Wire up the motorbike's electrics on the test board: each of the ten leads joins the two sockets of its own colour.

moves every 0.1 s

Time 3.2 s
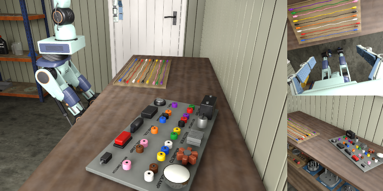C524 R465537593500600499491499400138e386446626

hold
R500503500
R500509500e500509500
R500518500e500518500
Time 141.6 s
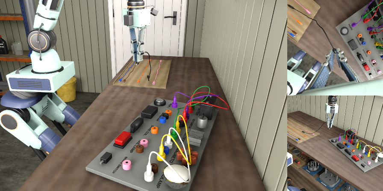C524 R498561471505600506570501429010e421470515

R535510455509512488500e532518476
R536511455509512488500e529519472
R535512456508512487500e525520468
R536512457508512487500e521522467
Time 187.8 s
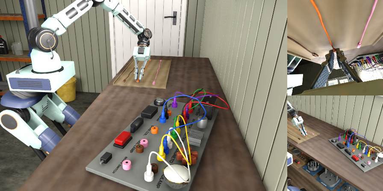C524 R496607546488571431599500484010e438505571

R498472490507501499500e488471484
R495465480510504499500
R490464469512508498500
R487468458514511496500
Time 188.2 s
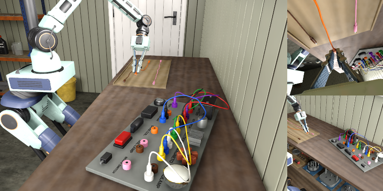C524 R493592535486582444597500476010e432489559

R485474450516513495500
R484483446516513495500
R483491444516513495500
R485495442515514494500
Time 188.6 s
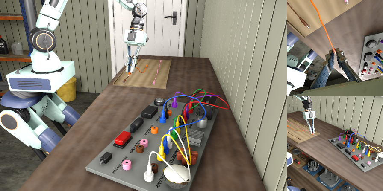C524 R486586511485594469590500457010e423473537

R487495441515514493500
R492495442514513492500
R498494441514513490500
R505494441513514490500e501499474
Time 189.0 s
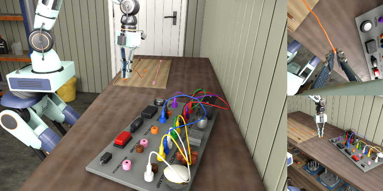C524 R483583485494600493580501440010e418468520

R512492443512513489500e510504476
R518492445511513489500
R521492444511513488500
R522492445511513487500
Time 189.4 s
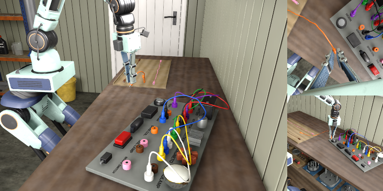C524 R490580463508599509568501427010e424472508

R522492446510513487500
R522492446509513487500
R522493446508513486500
R521493447508513485500
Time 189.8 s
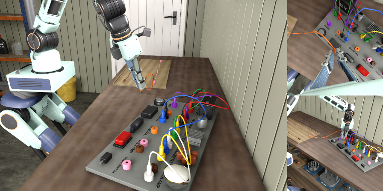C524 R500576436533592520551501414010e431479492

R520493448508513485500
R518502453507513484500e504519466
R515518460506514484500
R510532472505513485500
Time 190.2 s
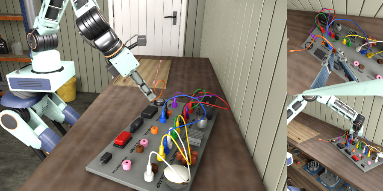C524 R507580417556580521534501406010e433487476

R504539485503511488500
R500537495502508492500
R499529500501504496500
R500521501
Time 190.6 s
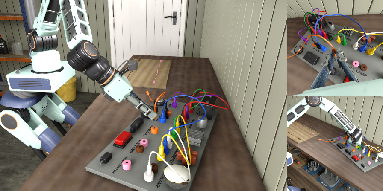C524 R507594414567572518525501403010e432493468

R500514501500501500500
R501508501
R500503501500500500500
hold
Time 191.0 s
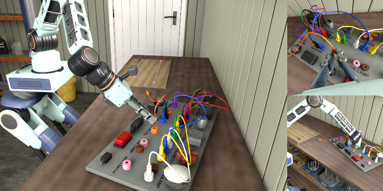C524 R508597414567572517524501403010e432494467

hold
hold
R500503500
R500507500
R500510500
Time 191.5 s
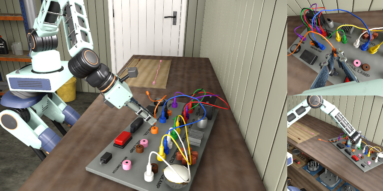C524 R508599414567572517525501403010e433495466

R499512501
R499513501500500501500
R498514502501500503500
R497518502
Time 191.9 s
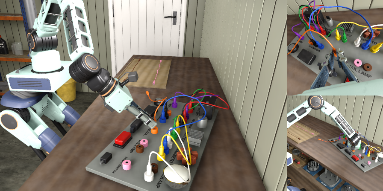C524 R508602414567572517524501403010e434497465

R496518503501499504500
R496514503
R496513503
R497510502500500503500
R497505502500500502500
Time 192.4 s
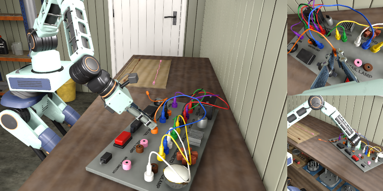C524 R508603414567572517524500403010e434497465

R498501501501500501500
R499497500501499500500
R499496500
hold
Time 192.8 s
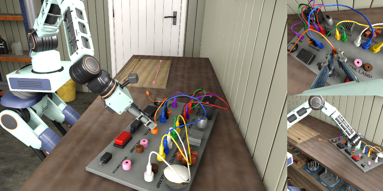C524 R508603414567572518525501403010e433497464

hold
R499496500500500499510
R499496500500500499508
hold
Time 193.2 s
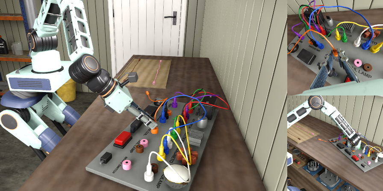C524 R508602414568572518525500403019e433497464

R499499500
R499498500
R497493499
R493485499500501501500
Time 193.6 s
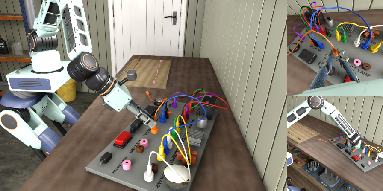C524 R507600414567572518525501403019e432496465

R489476500499502501500e494483514
R489468507499505504500
R493463517498510509500
R497463527498514514500
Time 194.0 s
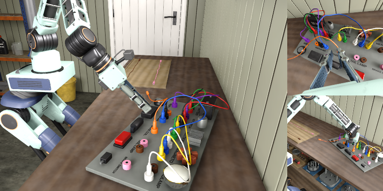C524 R503586419562578508513500401019e429485476

R500469532499515516500
R503477532500517517500
R504485533501518518500
R504491533502518518500
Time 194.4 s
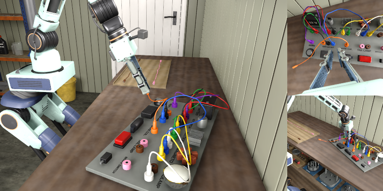C524 R503576433541591495488501401019e427475498

R505496531503518518500
R505499531504518518500e525512530
R505500531505518517500e528517526
R505500530506518516500
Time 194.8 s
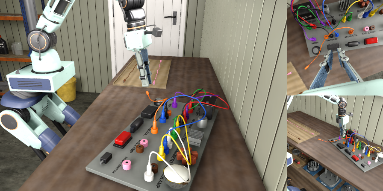C524 R505575445519598493464500407019e436479512

R505501529507518516500
R505501529509518516500
R505501529510518514500
R504501528511518513500
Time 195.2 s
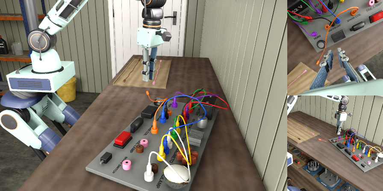C524 R507575459493600505437500422019e447488514

R505501528512518513500
R505502527513518512500
R504503527514518511500
R503506527515518510500
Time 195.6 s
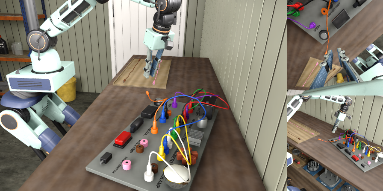C524 R509576471480594528419499442019e456498508

R504510526515518509500
R503515525516518508500
R502521525516518507500
R502528525515517505500
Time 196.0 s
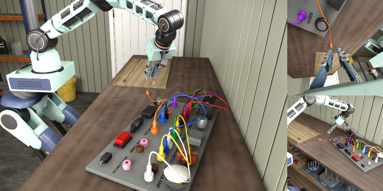C524 R510584482480582554406500466019e460505502

R502534524515516504500e508516494
R501534520513514503500
R500531514510511502500
R500524510507508501500
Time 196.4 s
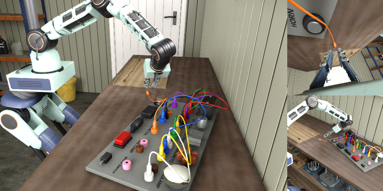C524 R510598490488570570401500484019e463512499

R500517507504505500500
R500509504502502500500
R500503502500501500500
hold
